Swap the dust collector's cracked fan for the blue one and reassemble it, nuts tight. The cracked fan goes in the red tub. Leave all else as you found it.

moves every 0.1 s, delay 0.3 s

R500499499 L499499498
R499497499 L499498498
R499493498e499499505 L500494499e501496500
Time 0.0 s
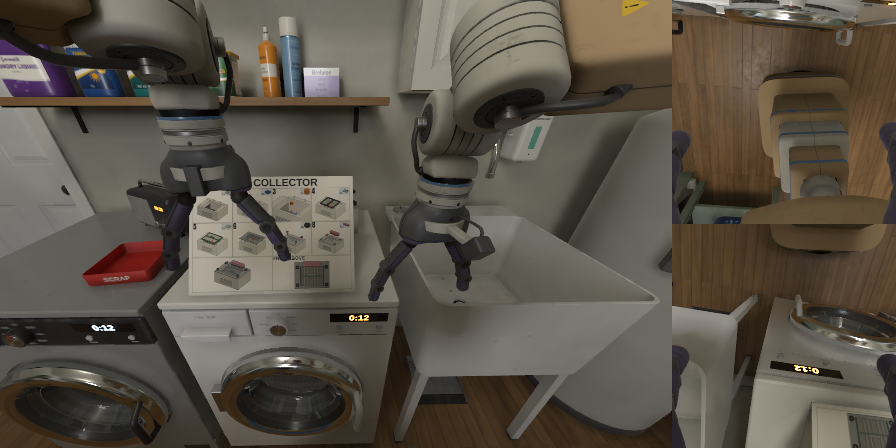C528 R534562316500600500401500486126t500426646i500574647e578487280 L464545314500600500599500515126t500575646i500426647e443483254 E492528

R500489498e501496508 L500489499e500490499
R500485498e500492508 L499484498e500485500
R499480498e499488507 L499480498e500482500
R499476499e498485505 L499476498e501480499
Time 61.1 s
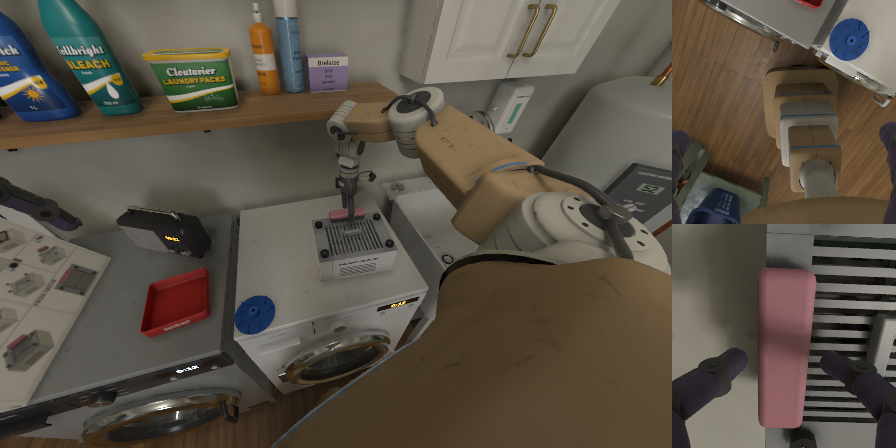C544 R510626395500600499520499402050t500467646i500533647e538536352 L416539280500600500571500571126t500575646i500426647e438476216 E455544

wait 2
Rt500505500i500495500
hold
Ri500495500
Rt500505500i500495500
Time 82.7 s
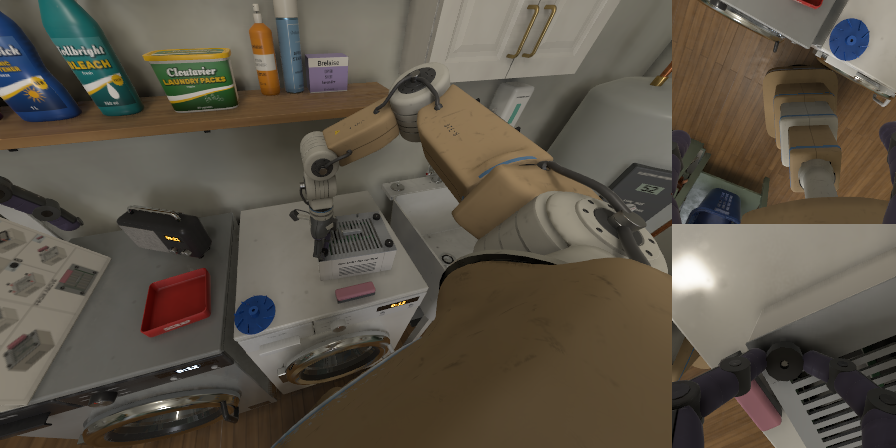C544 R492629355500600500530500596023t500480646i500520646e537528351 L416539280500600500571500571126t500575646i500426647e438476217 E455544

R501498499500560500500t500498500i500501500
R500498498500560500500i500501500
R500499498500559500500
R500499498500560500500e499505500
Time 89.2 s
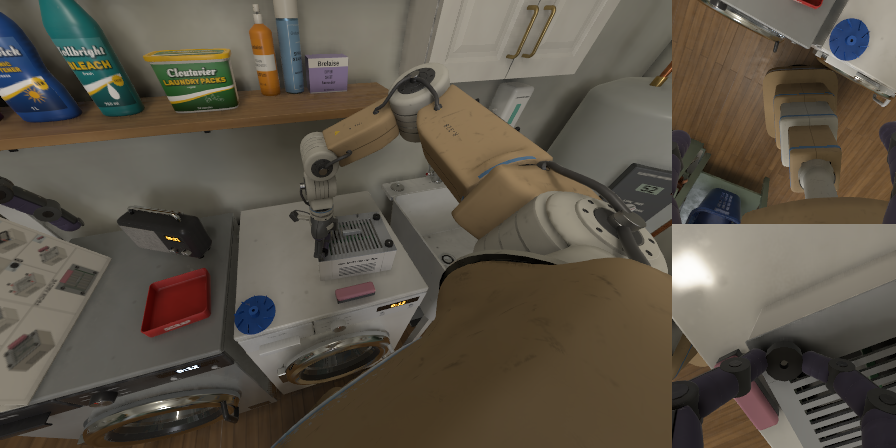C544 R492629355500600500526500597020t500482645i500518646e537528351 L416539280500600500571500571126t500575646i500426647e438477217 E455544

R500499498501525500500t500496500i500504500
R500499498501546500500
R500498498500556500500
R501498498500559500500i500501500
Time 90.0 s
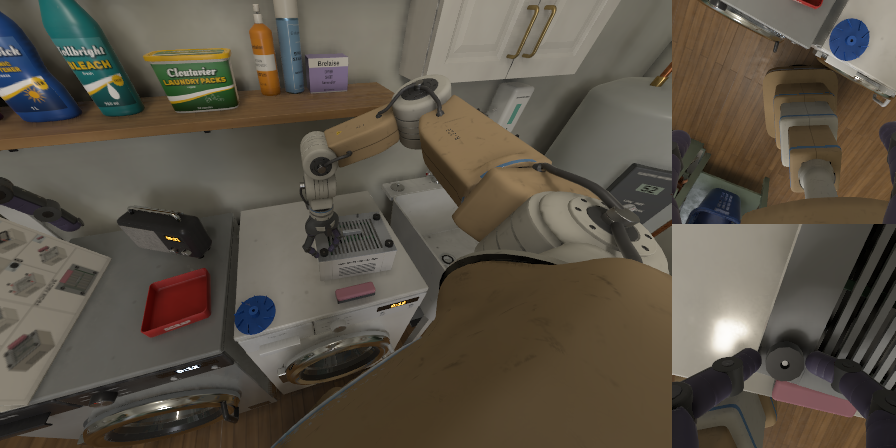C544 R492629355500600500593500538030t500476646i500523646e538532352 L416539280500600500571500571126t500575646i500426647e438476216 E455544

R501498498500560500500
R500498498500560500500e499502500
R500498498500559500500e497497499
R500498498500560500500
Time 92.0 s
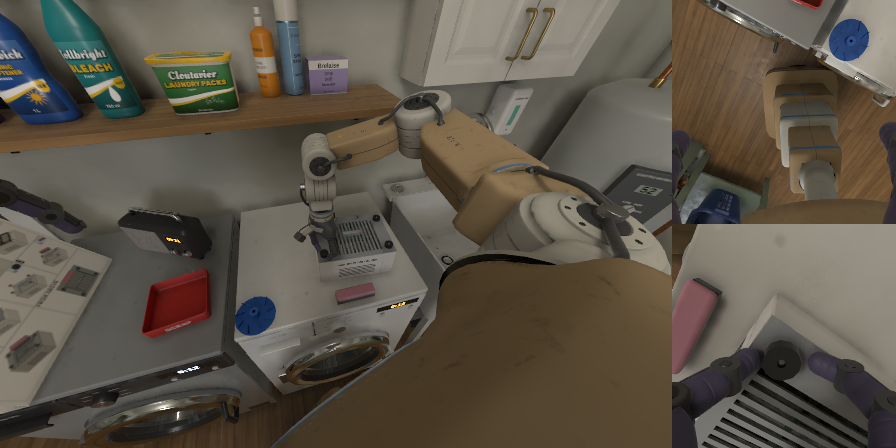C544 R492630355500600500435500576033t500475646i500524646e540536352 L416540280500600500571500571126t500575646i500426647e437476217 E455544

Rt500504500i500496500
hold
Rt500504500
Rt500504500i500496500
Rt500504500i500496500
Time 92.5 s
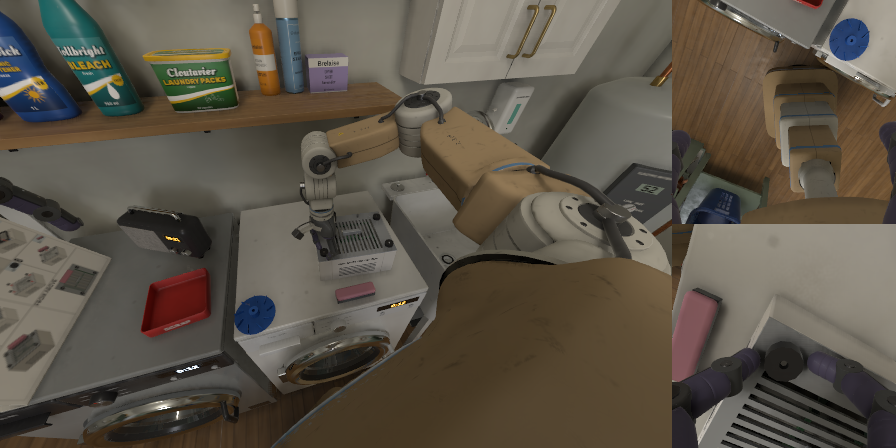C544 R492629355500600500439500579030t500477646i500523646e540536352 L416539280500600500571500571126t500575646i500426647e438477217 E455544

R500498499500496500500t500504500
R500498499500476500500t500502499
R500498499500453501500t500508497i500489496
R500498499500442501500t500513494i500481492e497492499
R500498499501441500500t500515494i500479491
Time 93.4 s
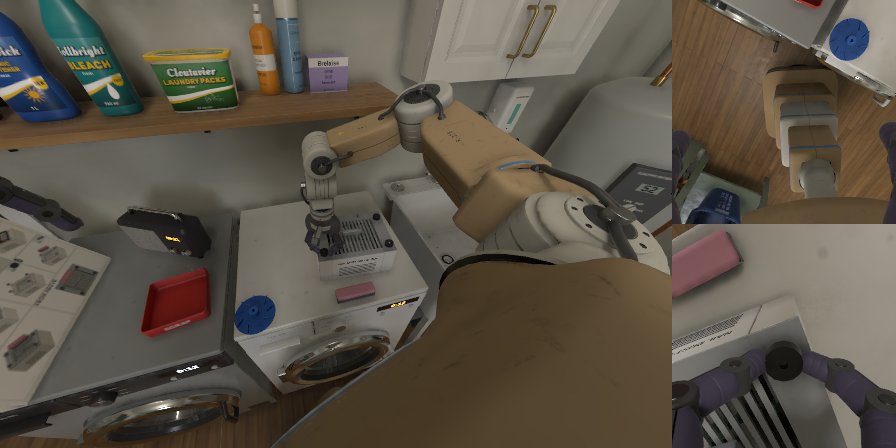C544 R492629355500600500401500512020t500482645i500518646e539533352 L416539280500600500571500571126t500575646i500426647e438477217 E455544

R500498498501440500500
R500498498500441500500
R500498499500441500500e496500499
R500498499501439500500
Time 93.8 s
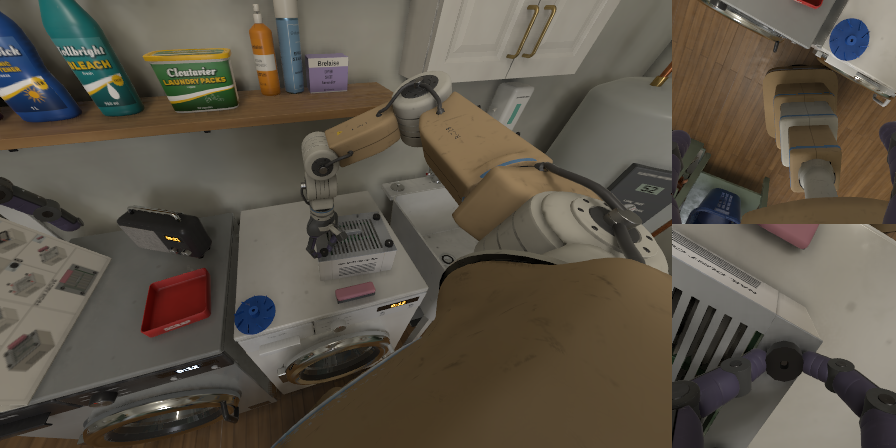C544 R492629355500600500430500429019t500482645i500518646e538530351 L416539280500600500571500571126t500575646i500426647e438477217 E455544

R500498498501440500500e498503500
R500498498501439500500
R500498499500441500500e499499500
R500498499500440500500e498504500
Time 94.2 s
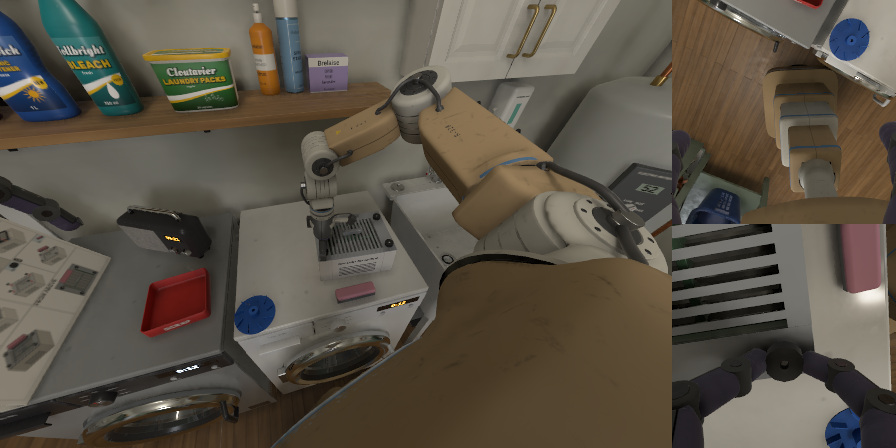C544 R492629355500600500510500401019t500482645i500518646e538529351 L416539280500600500571500571126t500575646i500426647e438477217 E455544

R500498498500441500500
R500498498501439500500e499501500
R500498498501440500500
R500499498500440500500e498502500
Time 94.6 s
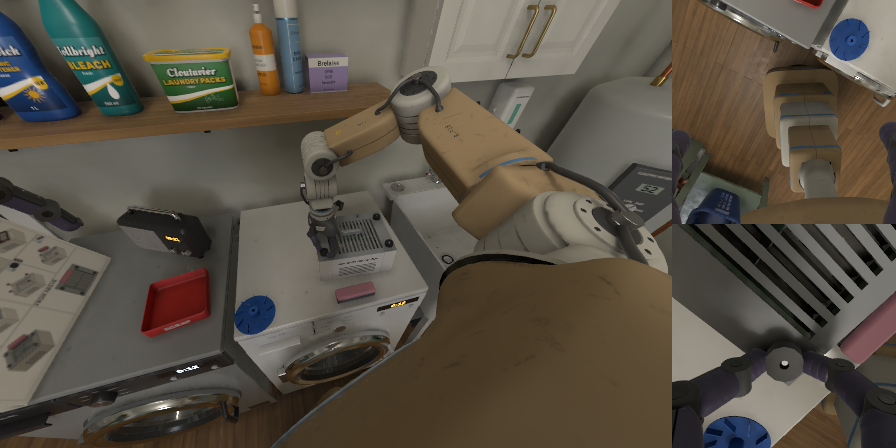C544 R492629355500600500584500446019t500482645i500518646e538530351 L416539280500600500571500571126t500575646i500426647e438477217 E455544

R500498499500441500500
R501498499500441500500
R500497498500439500500e499501500
R500496498500445501500
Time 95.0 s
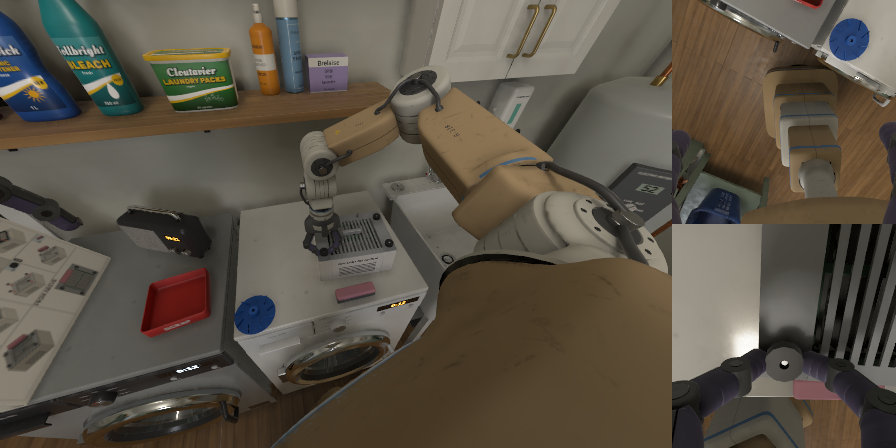C544 R492629355500600500594500533019t500482645i500518646e537529351 L416539280500600500571500571126t500575646i500426647e438477217 E455544

R501496499500466501500
R500495499
R500496498500498500500
hold
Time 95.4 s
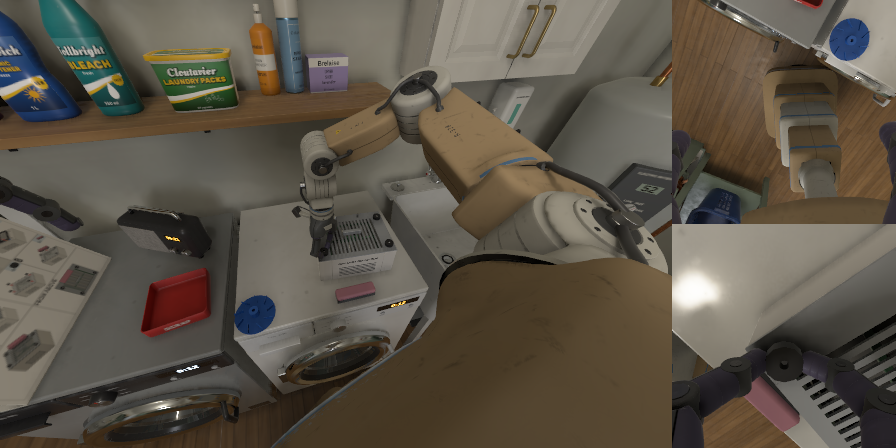C544 R492628355500600500536500593019t500482645i500518646e538529351 L416539280500600500571500571126t500575646i500426647e438477217 E455544

hold
R500489498
R500481498500503500500
R496482496500518499500
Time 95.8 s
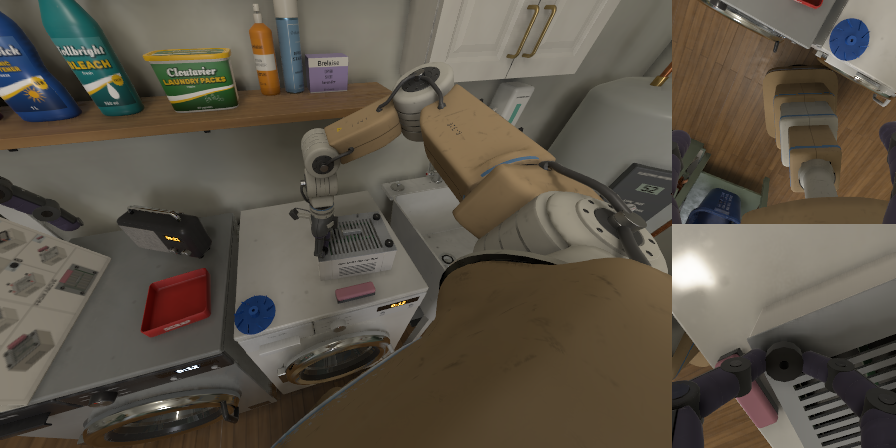C544 R492627355499600500525500597019t500482645i500518646e538528351 L416539280500600500571500571126t500575646i500426647e438477217 E455544

R490487493500535499500
R486493490500545500500
R484496489500550500500
R484498489500551499500
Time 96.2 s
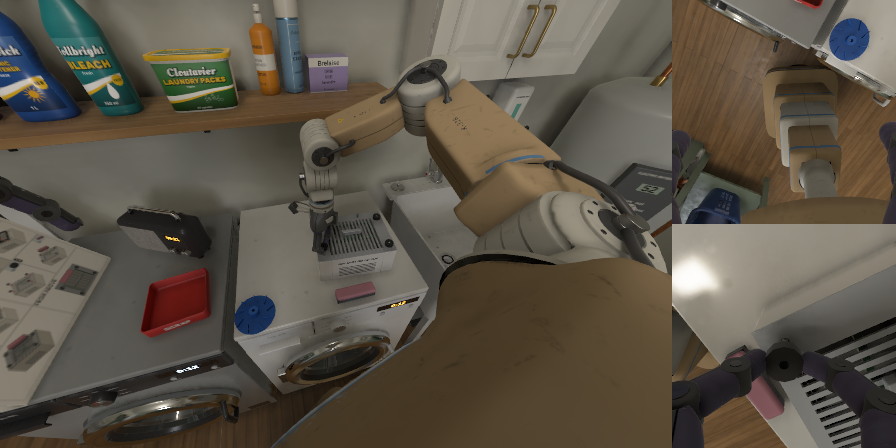C544 R491622355500600500536500593019t500482645i500518646e539525351 L416539280500600500571500571126t500575646i500426647e438477217 E455544

R483500489500552499500
R483503488501552500500
R483505488501553500500e480505495
R483507488500551500500e480501494
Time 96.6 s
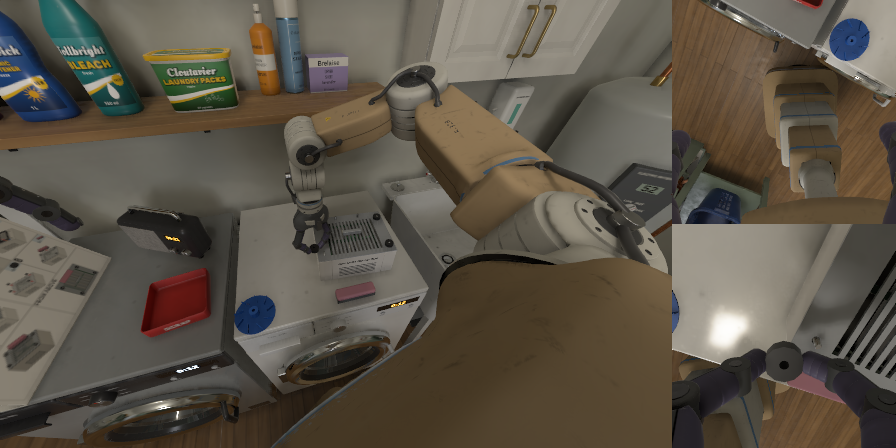C544 R485620351500600500589500546019t500482645i500518646e533528350 L416539280500600500571500571126t500575646i500426647e438477217 E455544

R483508489500552500500
R483512489500552500500
R483517489501553501500e481517493
R484524489501552500500e478517491
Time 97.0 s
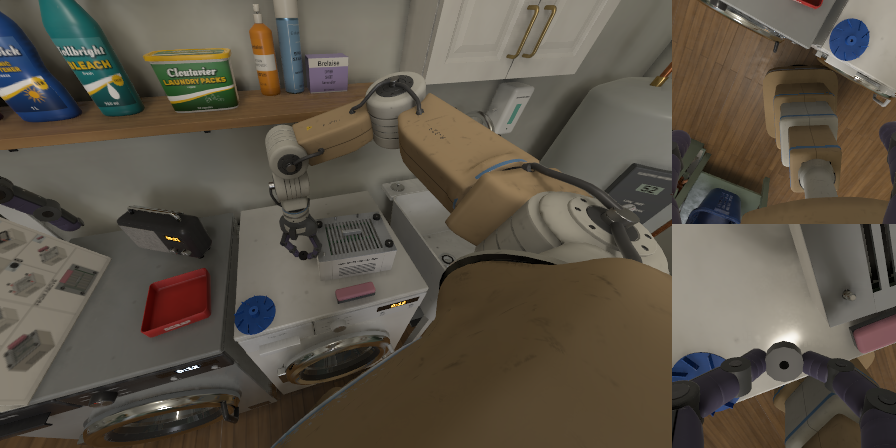C544 R477623347501600500596499471019t500482645i500518646e525530348 L416539280500600500571500571126t500575646i500426647e438477217 E455544

R485530489500551500500
R488538490500545501500
R491543493501536501500
R495540496501520501500
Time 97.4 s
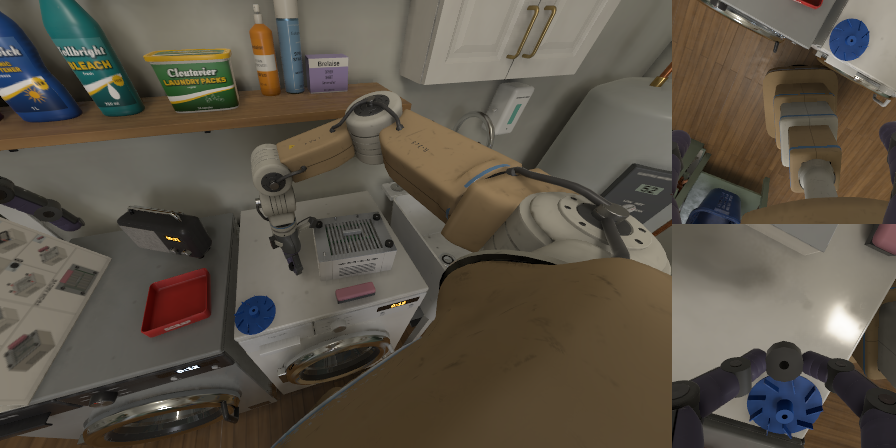C544 R470631343501600500548500412019t500482645i500518646e517537345 L416539280500600500571500571126t500575646i500426647e438477217 E455544

R499533498
R501524499
R501515499
R501507499
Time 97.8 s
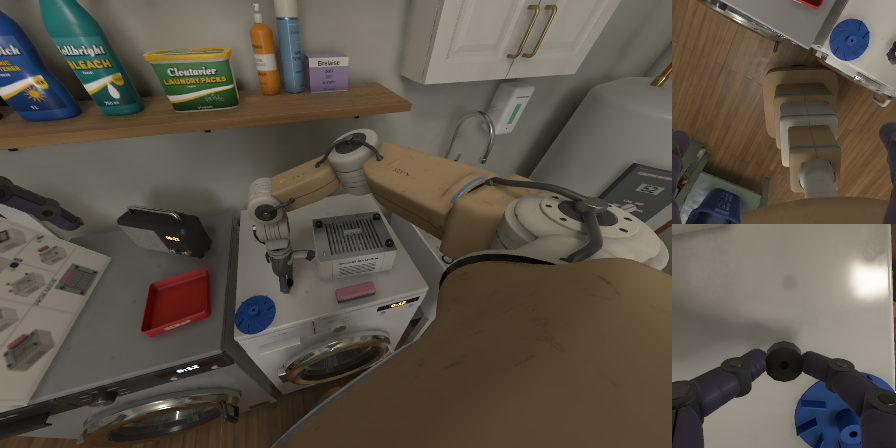C544 R466649340501600500497500400019t500482645i500518646e512551341 L416539280500600500571500571126t500575646i500426647e438477217 E455544

hold
hold
Rt500511496i500484494
Rt500504499i500494498
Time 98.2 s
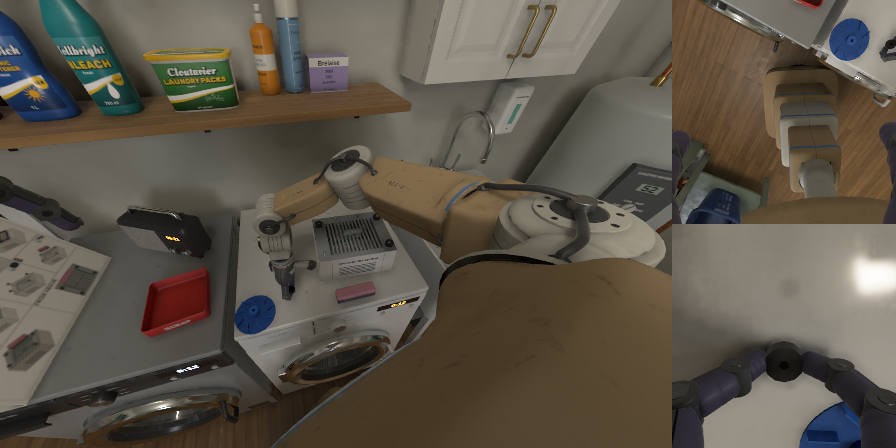C544 R466657340500600500497500400019t500482645i500518646e511556339 L416539280500600500571500571126t500575646i500426647e438477217 E455544

R501499499500501499500t500499500i500501500
Rt500497500i500503500
R501499498500500500500t500495500i500504500
Rt500492500i500507500
Rt500492501i500508501
Rt500492501i500507501
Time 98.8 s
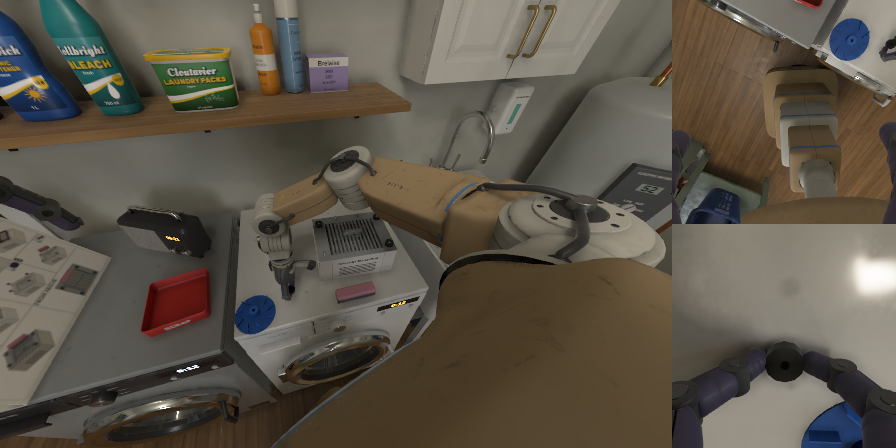C544 R466657340501600500496500400023t500480645i500520646e510556339 L416539280500600500571500571126t500575646i500426647e438477217 E455544

Ri500506501
hold
R500497499t500499500i500501500
R500487499t500508498i500489497
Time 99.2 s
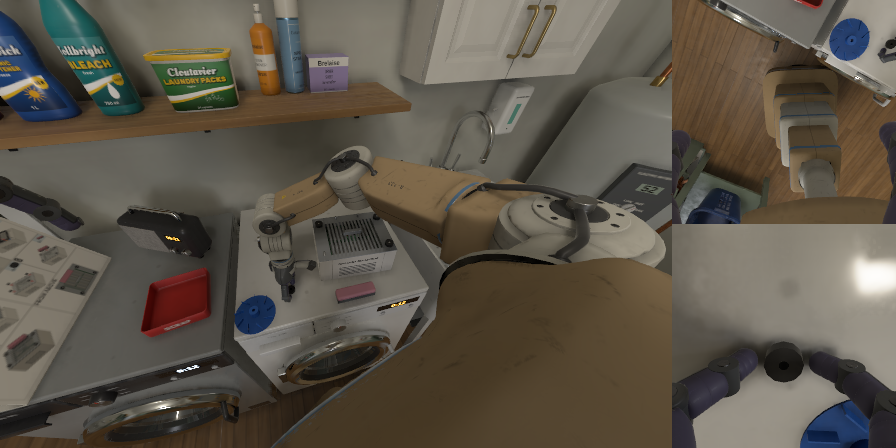C544 R466657340500600500496500400036t500473646i500526646e510556339 L416539280500600500571500571126t500575646i500426647e438477217 E455544

R501474499500501500500t500515496i500479494
R505461500500506500500t500516495i500477492
R509453501500514500500t500496502i500507503
R516450503500523500500i500515505e519473514
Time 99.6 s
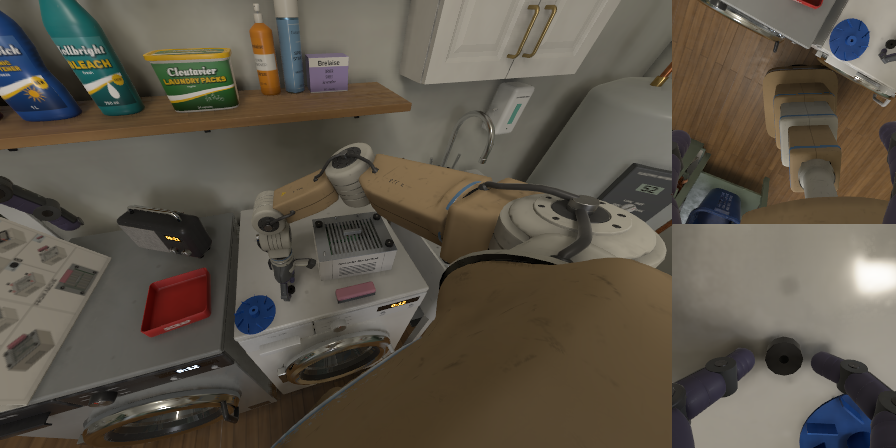C544 R466653340500600500496500400032t500474645i500523645e511555339 L416539280500600500571500571126t500575646i500426647e438477217 E455544

R522450506500530499500e522464512
R530453508499539499500e527456512
R536459510499546499500e531457509
R540468510499549499500e535467507
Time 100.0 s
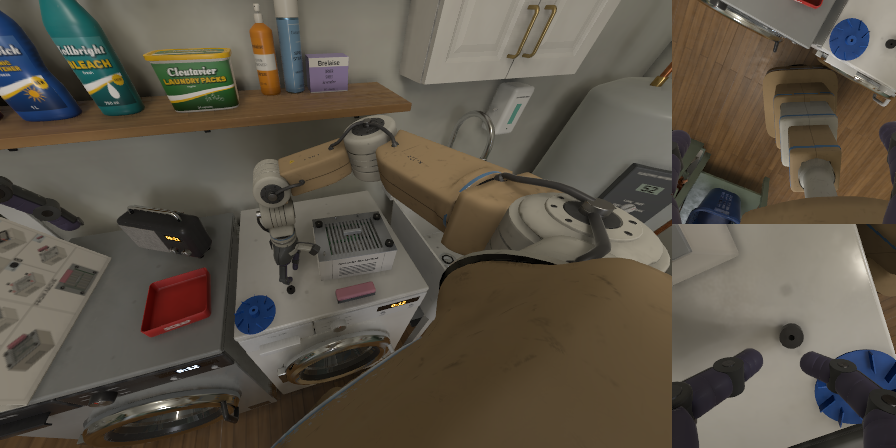C544 R471634342499600501471501404030t500475646i500522646e518545345 L416539280500600500571500571126t500575646i500426647e438477217 E455544

R542475511499551499500e537476505
R542482512499551499500e539486504
R543487512500551499500e540495503
R543491511500551499500e542501502
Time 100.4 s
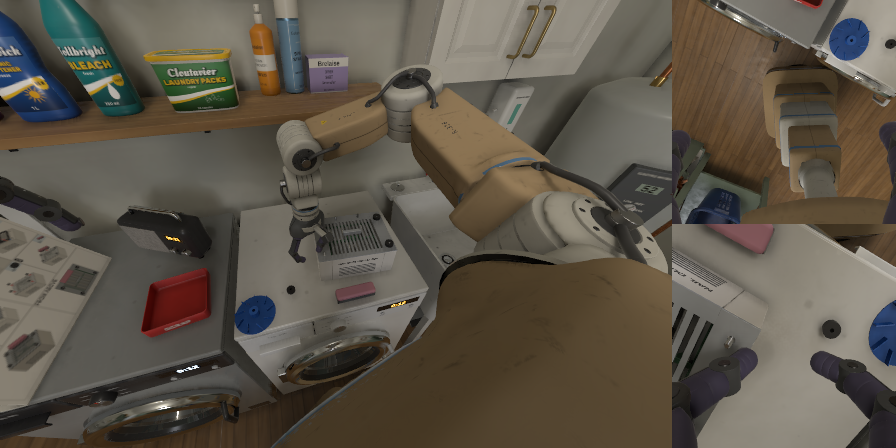C544 R486619347500600501418500443036t500473646i500526647e532528350 L416539280500600500571500571126t500575646i500426647e438477217 E455544

R543494512500551500500e542500499
R543498512500550500500e540501496
R545501513500551499500e541507495
R546503513500550499500e540513493
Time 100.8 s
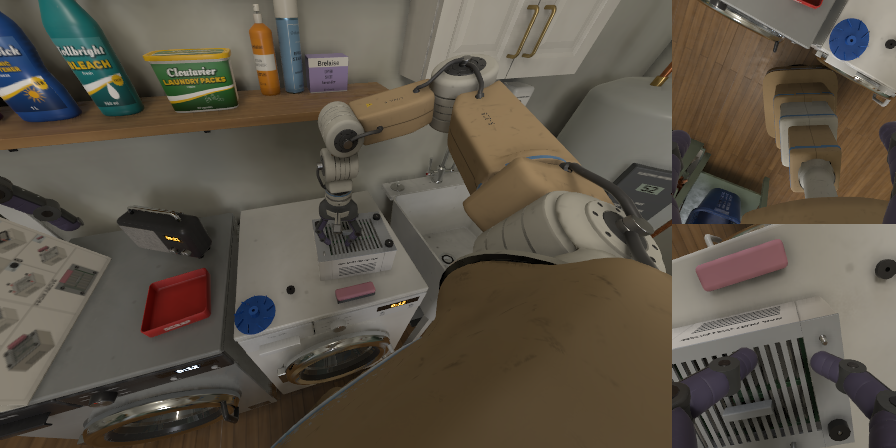C544 R504614352500600500401500516036t500473646i500526647e551525351 L416539280500600500571500571126t500575646i500426647e437477217 E455544

R546505513500549500500e538514490
R546507513500548500500e539514487
R543508512501543499500
R534507508501532499500
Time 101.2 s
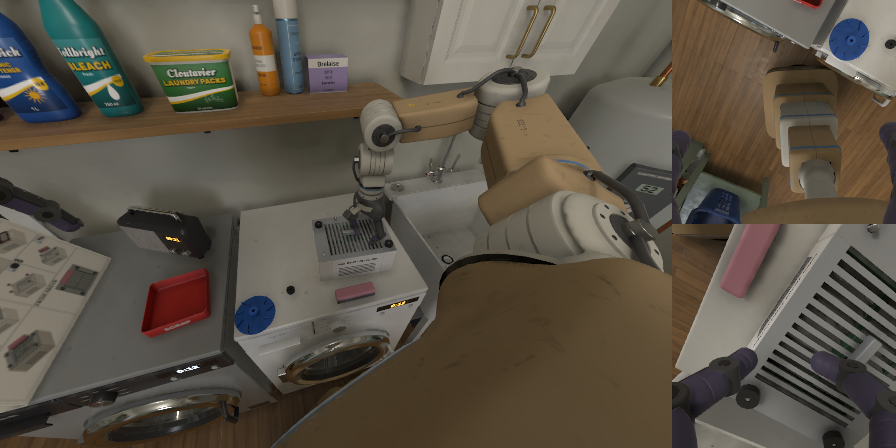C544 R524616359500600500440500580036t500473646i500526647e570528349 L416540280500600500571500571126t500575646i500426647e437477217 E455544

R523504505501521499500
R512502502500509499500
hold
hold
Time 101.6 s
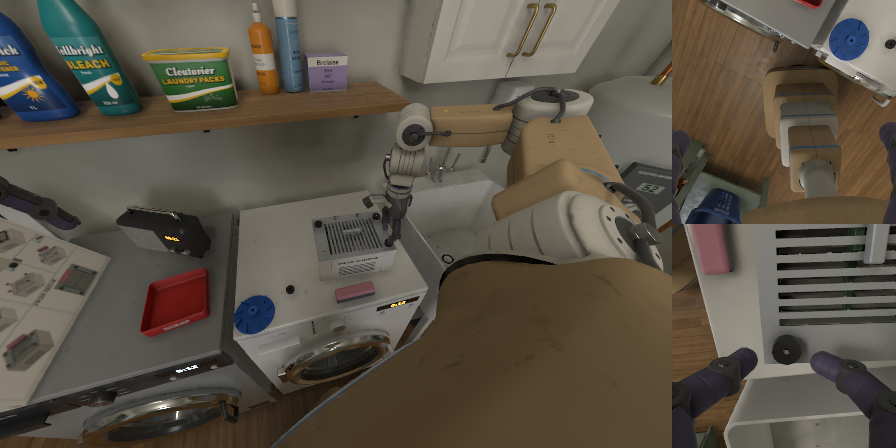C544 R540619364500600500492500600036t500473646i500526647e585533343 L416539280500600500571500571126t500575646i500426647e437477217 E455544

hold
R499508498501495500500
R498518499501490500500
R499520499
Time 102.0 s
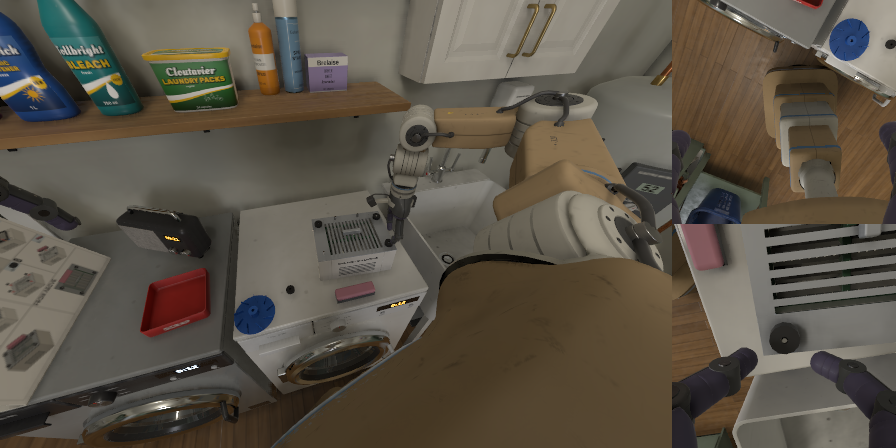C544 R542620364501600500497500600036t500473646i500526647e587534342 L416539280500600500571500571126t500575646i500426647e437477217 E455544

R500516499500497501500
R500508499
R500502498
hold
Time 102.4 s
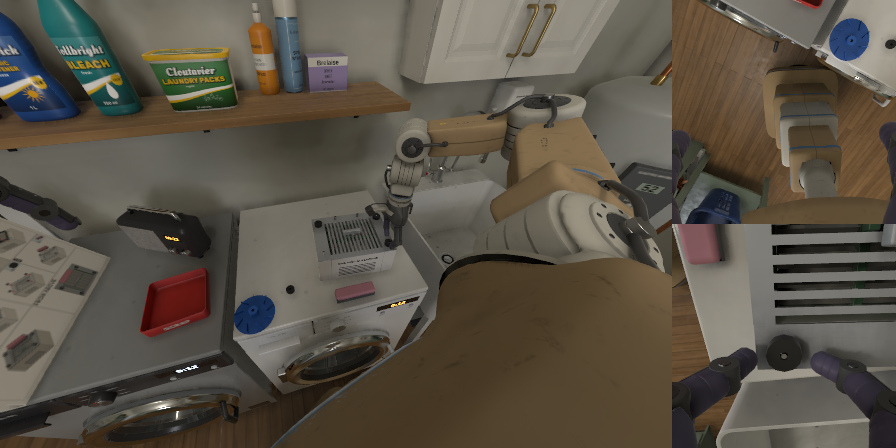C544 R542627364501600500488500599036t500473646i500526647e585536343 L416539280500600500571500571126t500575646i500426647e437477217 E455544

hold
hold
hold
Rt500506500i500495500
hold
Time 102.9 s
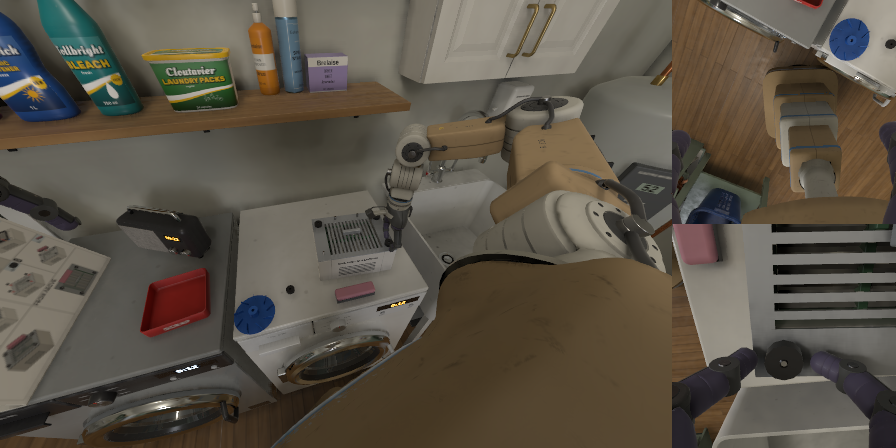C544 R542629364500600500487500599036t500473646i500526647e585536343 L416539280500600500571500571126t500575646i500426647e437477217 E455544

Rt500506500i500495500
Rt500506500i500495500
Rt500501500i500495500
R500498499500496500500i500495500
R500498499500475500500t500508497i500491497
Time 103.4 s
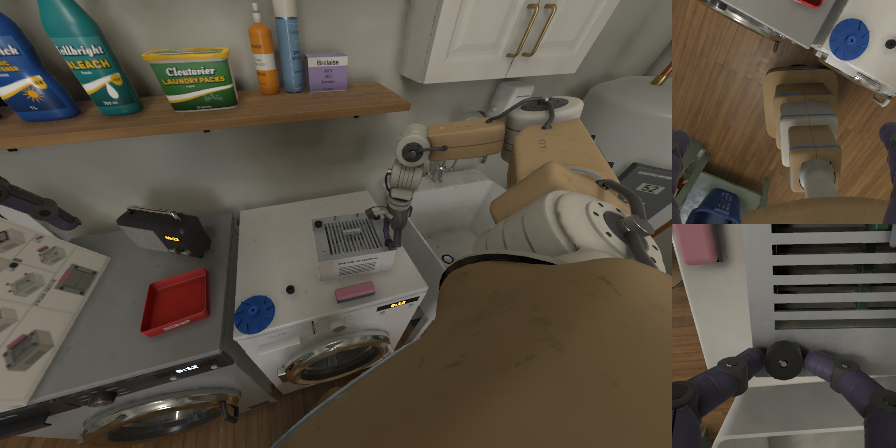C544 R542629364500600500487500599026t500479647i500522647e585536343 L416539280500600500571500571126t500575646i500426647e437477217 E455544

R500498498500453500500t500520492i500476489
R500498498500442500500t500530485i500463479
R500498499501439500500t500531484i500461477
R499498499501440500500i500461477
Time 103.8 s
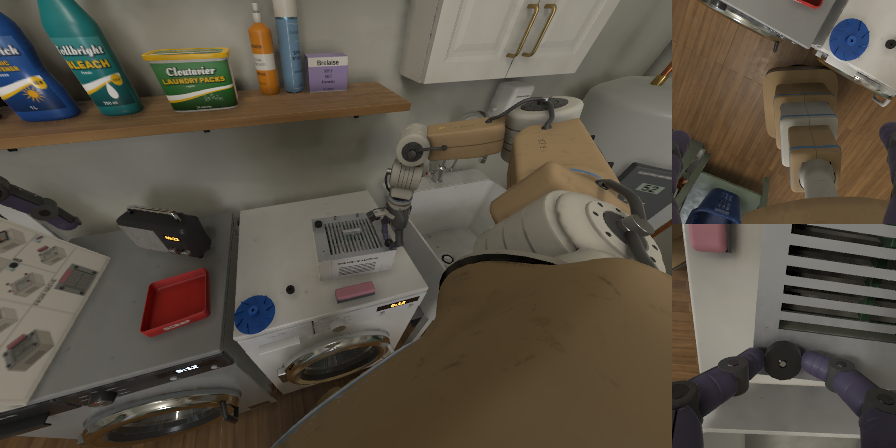C544 R542629364500600500463500593022t500480646i500518647e585536343 L416539280500600500571500571126t500575646i500426647e437477217 E455544

R499498499501440499500
R499498500500441499500
R499498499500439500500
R499498499500439500500
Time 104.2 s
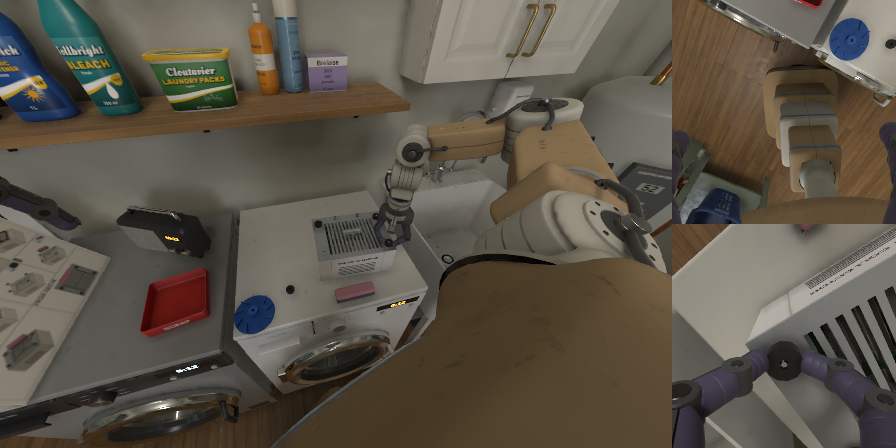C544 R542629364500600500405500530018t500482646i500517646e585537343 L416539280500600500571500571126t500575646i500426647e437477217 E455544

R499498499500440500500e497496501
R499498499500440500500
R499498499501439500500
R498498499501441500500
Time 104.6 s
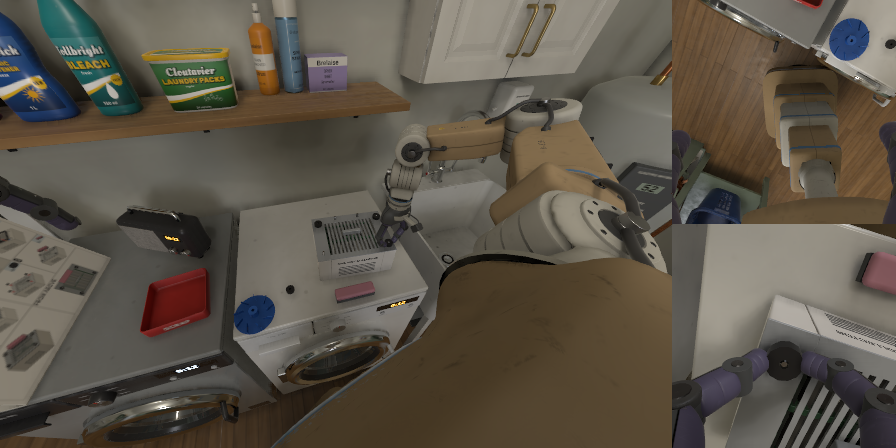C544 R542629364500600500417500445018t500482646i500517646e585537343 L416539280500600500571500571126t500575646i500426647e437477217 E455544

R498498499500441500500
R499498498500441500500
R499498498500439500500
R499498498500439500500
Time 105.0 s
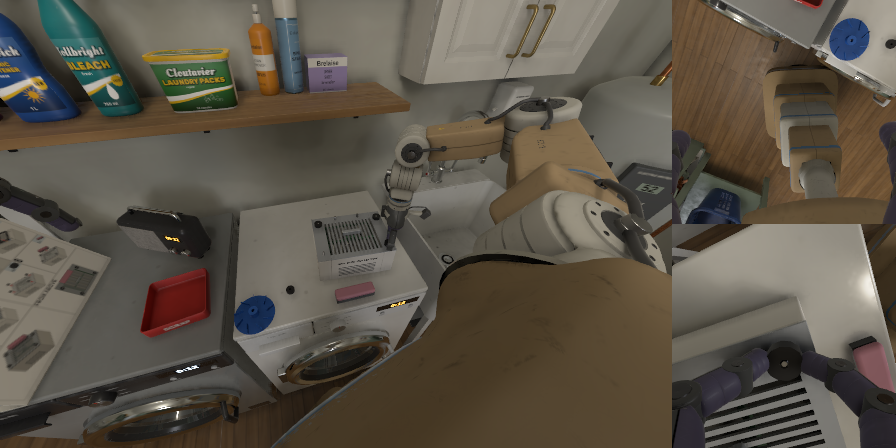C544 R542629365500600500491500400018t500483646i500517646e585537343 L416539280500600500571500571126t500575646i500426647e437477217 E455544

R499498498500439500500
R499498498500441500500
R499498498500440500500
R499498498500439500500e499497501
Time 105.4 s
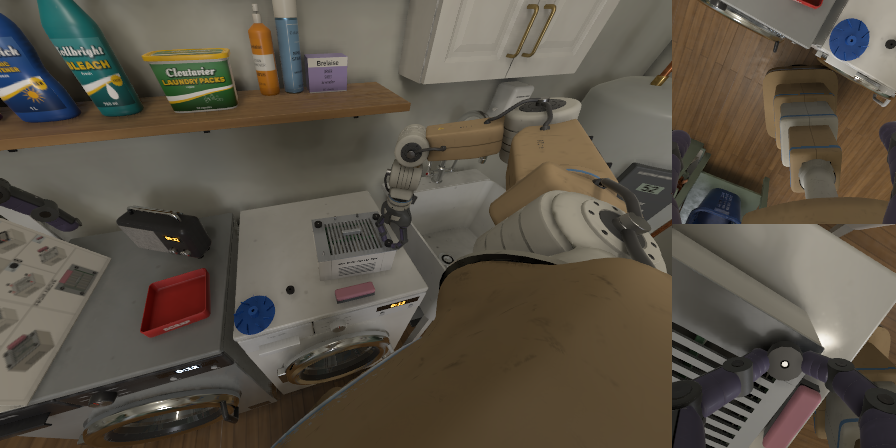C544 R542629364500600500573500432018t500483646i500518646e584537343 L416539280500600500571500571126t500575646i500426647e437477217 E455544

R500498498500440500500
R500498498500439500500
R500498498500445500500
R500498498500466501500
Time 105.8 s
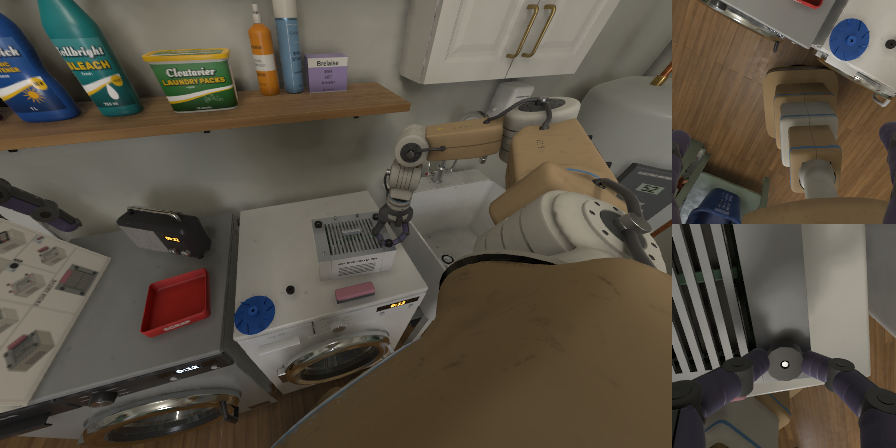C544 R542629364501600500599499514018t500483646i500518646e584537343 L416539280500600500571500571126t500575646i500426647e437477217 E455544

R500498498500488501500
Rt500527486i500463479
Rt500521491i500471486
Rt500514495i500481492
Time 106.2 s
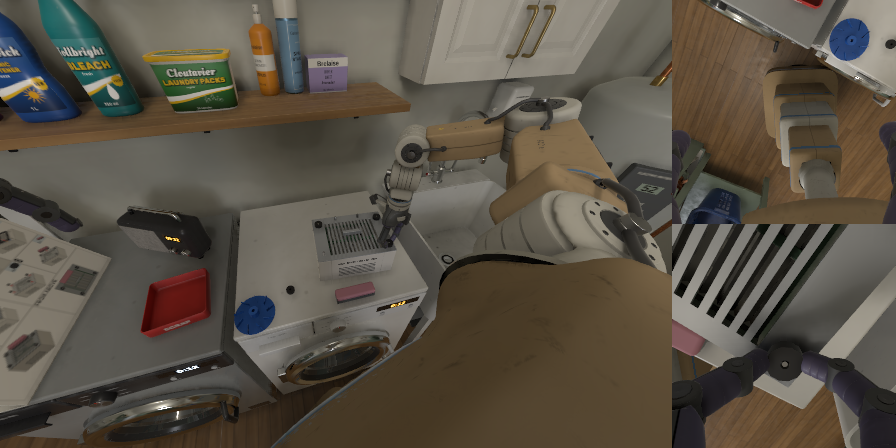C544 R542629364500600500571500571018t500483646i500518646e585537343 L416540280500600500571500571126t500575646i500426647e437477217 E455544

Rt500505498i500493498
R500498499500501500500t500499500i500501500
R500499499500502500500t500497500i500502500
R500499498500506500500t500496500i500504500
R500498498500524500500t500494500i500506500
R500498498500545500500
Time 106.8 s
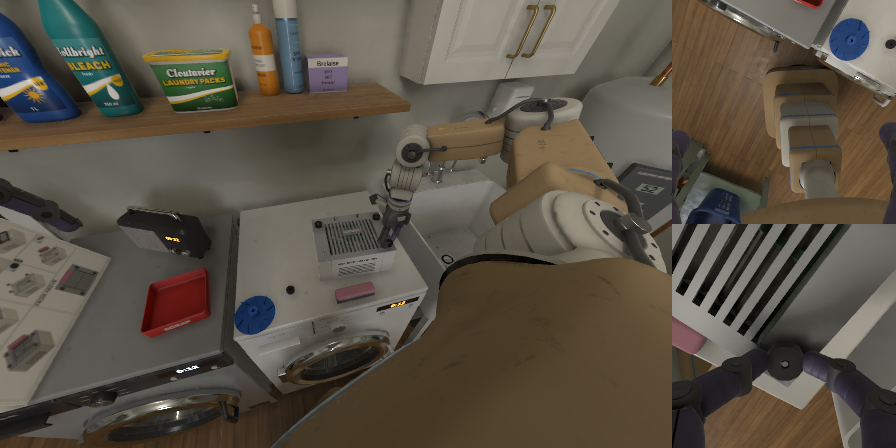C544 R542629364500600500571500571021t500481646i500519646e585537343 L416540280500600500571500571126t500575646i500426647e437477217 E455544

R501498499500556500500i500503500
R500498499500559500500
R500499498500561500500
R500499498500561500500
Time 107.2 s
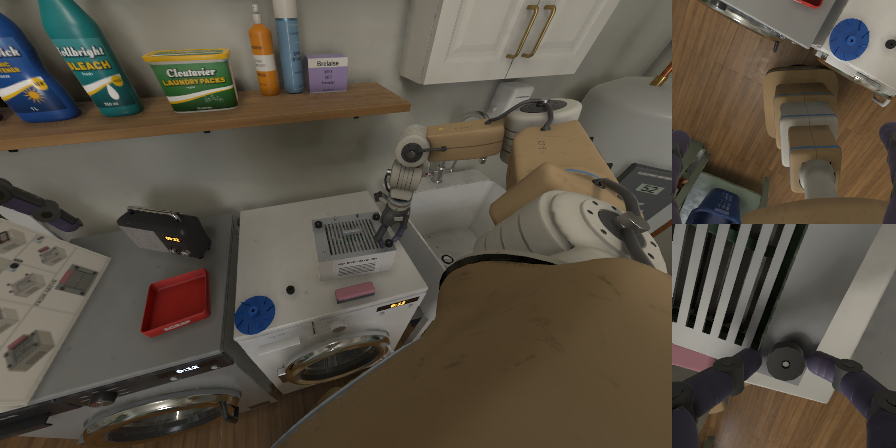C544 R542629364500600500591500542032t500475646i500524646e585537343 L416540280500600500571500571126t500575646i500426647e437477217 E455544

R500498498500560500500
R500498499500559500500e497497502 Le500502502
R500498499500560500500
R500498499500561500500
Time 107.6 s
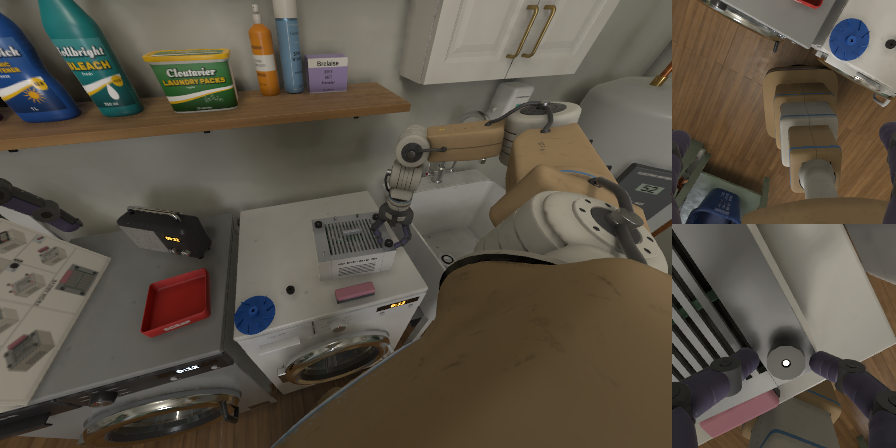C544 R542629364500600500589500455034t500474646i500525646e585538343 L416540280500600500571500571126t500575646i500426647e437477217 E455544

R501498498500561500500
R500498498500559500500
R500498498500560500500
R500499498500560500500
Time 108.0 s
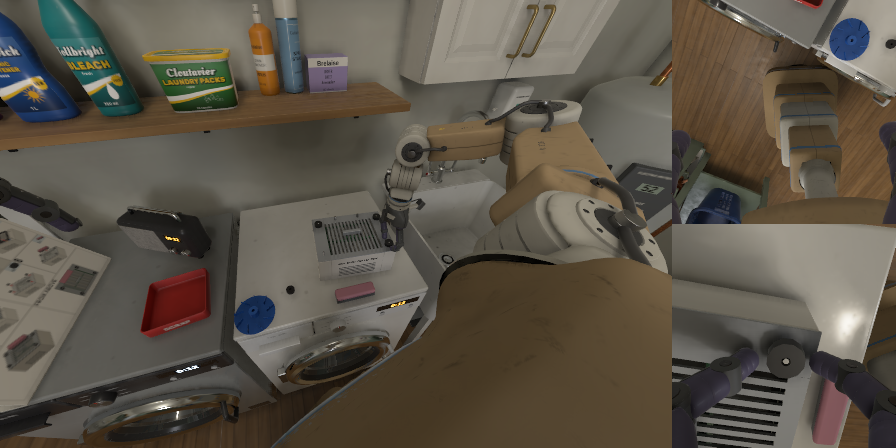C544 R542629365500600500521500402034t500474646i500525646e585538343 L416539280500600500571500571126t500575646i500426647e437477217 E455544

R500499498500560500500
R500498498500559500500e498498501
R500498499500560500500
R500498499500559500500
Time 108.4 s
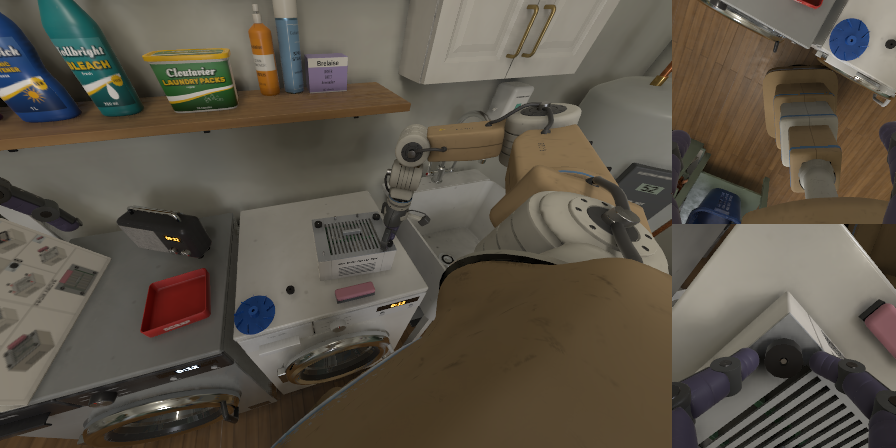C544 R542629364500600500436500423034t500474646i500525646e585539343 L416539280500600500571500571126t500575646i500426647e437476216 E455544

R500498498500559501500
R500498498500559501500
R500498498500561500500
R500499498500560500500
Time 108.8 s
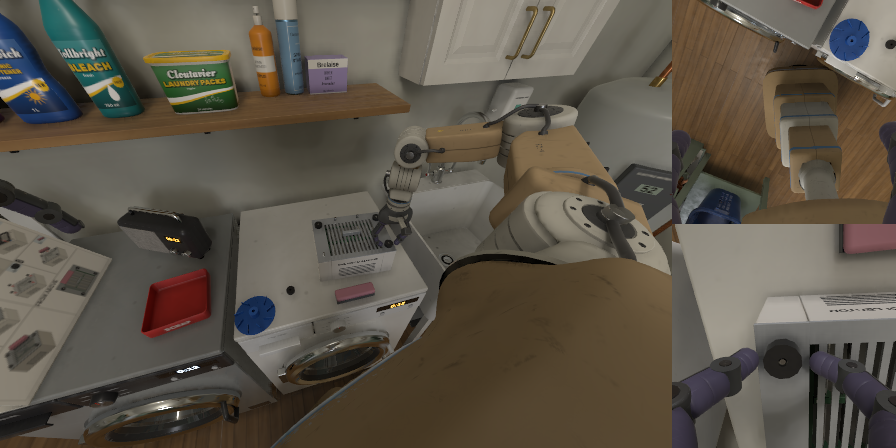C544 R542630365501600500400501501034t500474646i500525646e585539343 L416540280500600500571500571126t500575646i500426647e437477217 E455544

R500498499500561501500e499498501 Le500503503
R500498499500555501500
R500498498500535500500
hold
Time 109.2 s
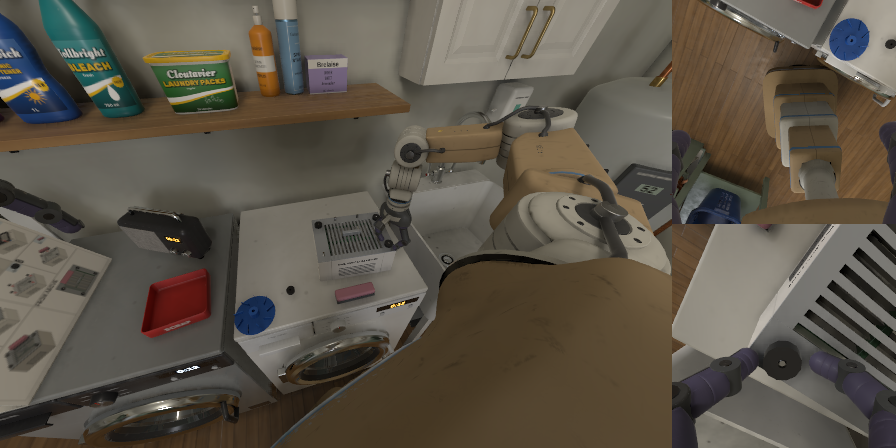C544 R542630364500600500438500579034t500474646i500525646e585540343 L416540280500600500571500571126t500575646i500426647e437477216 E455544

R500498498501502500500
hold
hold
Rt500505500i500495500
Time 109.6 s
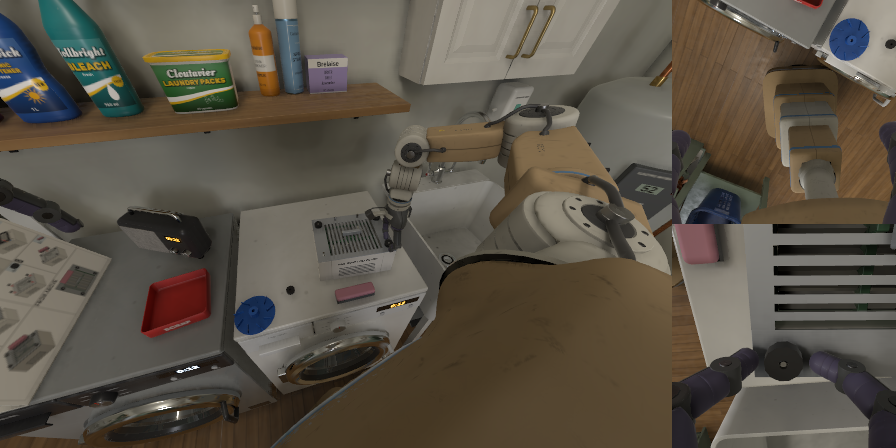C544 R542629364500600500486500599034t500474646i500525646e585539343 L416540280500600500571500571126t500575646i500426647e437477216 E455544

R501499498499500500500
Rt500505500
Rt500505500i500495500
Rt500505500i500496500
